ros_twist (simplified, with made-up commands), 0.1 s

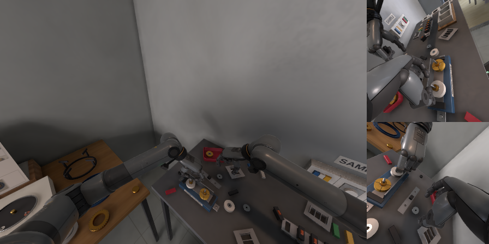R 542 -121 125, 2 0 -100, 56 83 0, 33, tips 17 12 123, 27 80 125, 6 44 75, -13 40 66. L 486 34 82, 0 -1 -100, 2 100 -1, 12, tips 17 -26 107, 26 -65 109, 6 -44 69, -13 -41 61. Base. Camera 138 16 620, 83 15 -54, 18 -98 0

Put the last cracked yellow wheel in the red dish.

right_twist: {linear: {x: 0.000, y: 0.000, z: 0.000}, angular: {x: 0.00, y: 0.00, z: 0.00}}
right_gripper: {position: 0.033}
right_thumb: {thumb_x: 0.000, thumb_y: 0.000, thumb_z: 0.000}
right_index: {index_x: 0.000, index_y: 0.000, index_z: 0.000}
right_middle: {middle_x: 0.000, middle_y: 0.000, middle_z: 0.000}
right_ring: {ring_x: 0.000, ring_y: 0.000, ring_z: 0.000}
left_twist: {linear: {x: -0.070, y: -0.115, z: 0.077}, angular: {x: 0.00, y: 0.00, z: -0.07}}
left_gripper: {position: 0.012}
left_thumb: {thumb_x: 0.000, thumb_y: 0.000, thumb_z: 0.000}
left_index: {index_x: 0.000, index_y: 0.000, index_z: 0.000}
left_middle: {middle_x: 0.000, middle_y: 0.000, middle_z: 0.000}
left_ring: {ring_x: 0.001, ring_y: -0.004, ring_z: 0.011}
cmd_vel: {linear: {x: 0.000, y: 0.000}, angular: {z: 0.00}}
